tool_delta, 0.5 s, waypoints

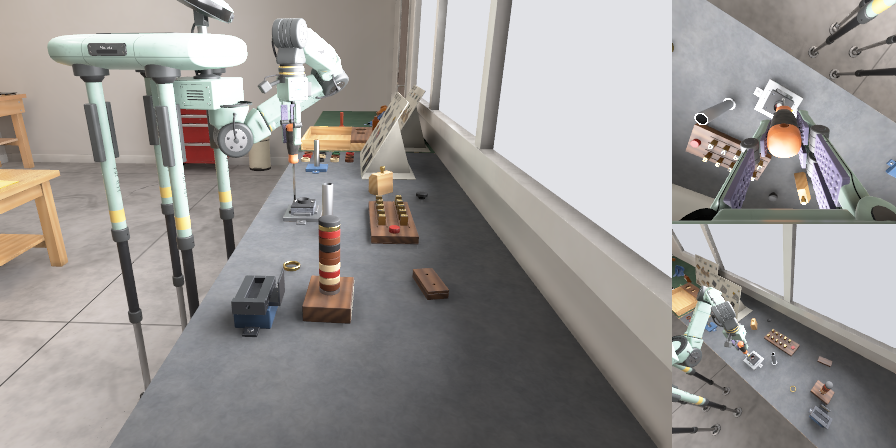R -109 203 1162, 0 100 0, -45 0 89, 31. Base. Camera 417, 0 36 93, 100 0 0

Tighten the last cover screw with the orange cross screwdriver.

R500500505500500523491 B500500500
